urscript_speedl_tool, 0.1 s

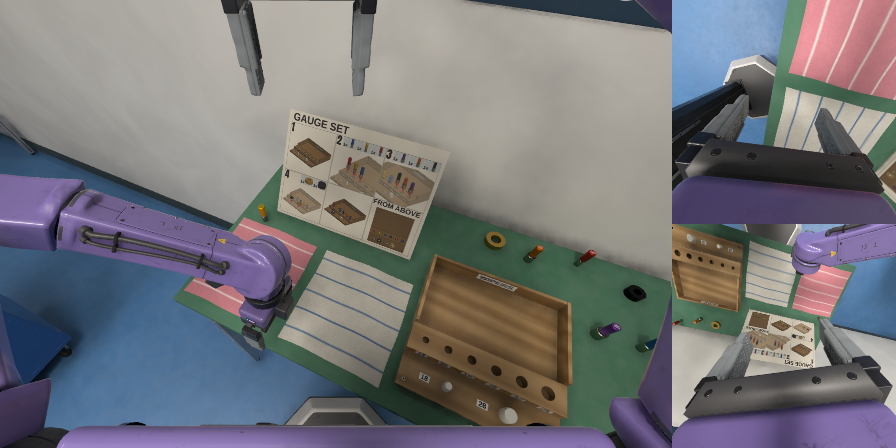R -30 156 299, 0 100 0, -100 0 0, 94. L -130 593 193, -8 99 -6, 39 9 92, 94. Base. Head 0 54. Camera 711, 0 81 59, 100 0 0

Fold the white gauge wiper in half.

speedl(in_tool([0.000, 0.000, 0.000, 0.00, 0.00, 0.00]), a=5) # right
rq_move(0) # right
speedl(in_tool([-0.008, 0.011, -0.009, 0.00, 0.00, 0.00]), a=5) # left
rq_move(0) # left
set_base([0.000, 0.000, 0.00])
set_head([0.00, 0.00])
